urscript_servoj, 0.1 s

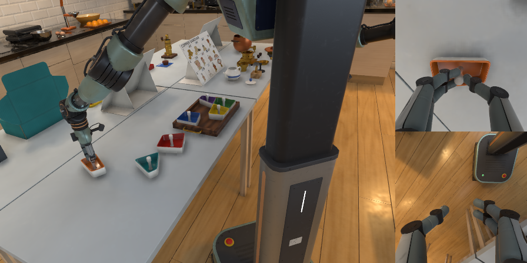R joints -46 52 127 35 -72 -64, 208 -358 173, 0 0 -100, -7 100 0, 44, tips 0 -31 145, 12 30 147, -12 30 146. L joints 0 46 45 55 -60 -17, 305 641 60, 0 0 -100, -95 -31 0, 6, tips 0 11 144, 12 -9 144, -12 -14 146. Torso joints 890. Base. Camera -641 412 686, 83 -19 -53, -26 -96 -7
servoj([-0.8097, 0.9005, 2.2224, 0.6046, -1.2528, -1.1199]) # right
rq_move(165) # right
set_thumb([0.000, -0.031, 0.145]) # right
set_index([0.012, 0.030, 0.147]) # right
set_middle([-0.012, 0.030, 0.146]) # right
servoj([0.0047, 0.7944, 0.7860, 0.9619, -1.0543, -0.3050]) # left
rq_move(244) # left
set_thumb([0.000, 0.011, 0.144]) # left
set_index([0.012, -0.009, 0.144]) # left
set_middle([-0.012, -0.014, 0.146]) # left
set_torso([0.890])
set_base([0.000, 0.000, 0.0000])

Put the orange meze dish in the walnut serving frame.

servoj([-0.8118, 0.9030, 2.2221, 0.6052, -1.2495, -1.1185]) # right
rq_move(164) # right
set_index([0.012, 0.031, 0.147]) # right
servoj([-0.0681, 0.8437, 0.9012, 1.0016, -1.0859, -0.2387]) # left
rq_move(255) # left
set_thumb([0.000, -0.004, 0.136]) # left
set_index([0.012, -0.002, 0.141]) # left
set_middle([-0.012, 0.002, 0.139]) # left
set_base([0.000, 0.000, -0.0001])
